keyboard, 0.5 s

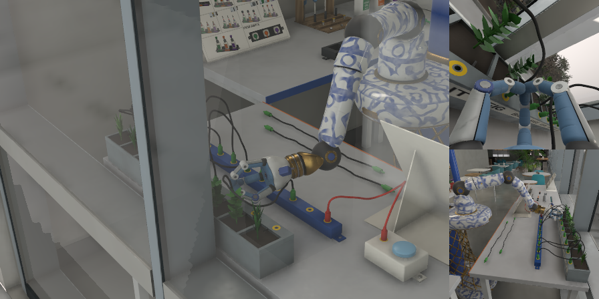R -27 895 1492, -94 12 -31, -33 -49 81, 0, tips 0 -6 130, 4 4 135, -7 6 133. Base. Camera 1013, -2 47 88, 100 5 0

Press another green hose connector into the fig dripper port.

> r14 z35 thumb 0 -34 11 index 45 26 19 middle -31 18 17
